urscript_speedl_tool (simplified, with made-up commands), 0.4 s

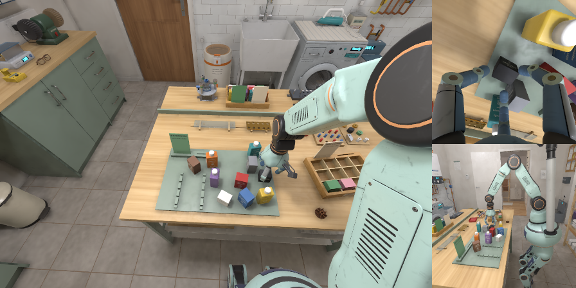R 210 606 342, 0 100 0, -99 0 10, 58, tips 0 -37 146, 32 19 147, -32 19 147. Base. Camera 683, 0 78 62, 100 0 0

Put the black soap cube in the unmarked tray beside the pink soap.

speedl(in_tool([0.001, 0.001, 0.049, 0.00, 0.00, 0.00]), a=5)
rq_move(151)
set_thumb([0.000, 0.000, 0.000])
set_index([0.000, 0.000, 0.000])
set_middle([0.000, 0.000, 0.000])
set_base([0.000, 0.000, 0.000])
